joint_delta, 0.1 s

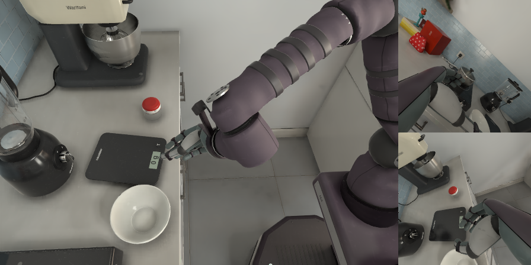R joints 12 20 34 101 104 -69 5, 633 -198 176, 82 4 -58, -28 -84 -47, 28, tips 15 20 139, 21 63 140, 4 64 140, -12 64 136, -27 67 121. L joints 11 -7 -3 134 123 33 -72, 541 150 240, 55 -81 -20, -82 -57 3, 114, tips 15 24 137, 21 -109 141, 4 -109 141, -13 -110 136, -28 -111 118. Torso joints 507. Camera 578 139 712, -3 -59 -81, -100 5 1

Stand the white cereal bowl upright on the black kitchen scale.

R446572491480478450562501t500500500i500500500m500500500l500500500 L500500500500499500501500
